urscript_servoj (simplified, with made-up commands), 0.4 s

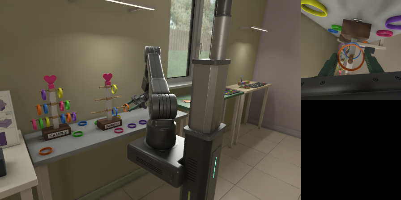R joints 40 65 63 57 96 29, 536 -209 108, 23 90 -36, -96 14 -26, 60. Torso joints 451. Base. Camera -419 636 522, 63 -73 -27, -75 -66 3
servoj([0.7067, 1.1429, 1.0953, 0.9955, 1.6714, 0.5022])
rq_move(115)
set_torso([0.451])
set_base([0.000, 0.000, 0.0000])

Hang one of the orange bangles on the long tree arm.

servoj([0.6344, 1.1133, 1.1976, 1.0531, 1.5864, 0.4688])
rq_move(126)
